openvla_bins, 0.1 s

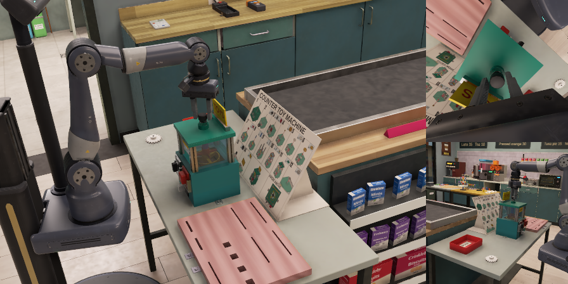R -34 -88 1637, 7 87 49, -96 -8 27, 37. Base. Camera 1805, -7 -87 -50

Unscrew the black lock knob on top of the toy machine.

128 128 128 130 156 145 42 128 128 128
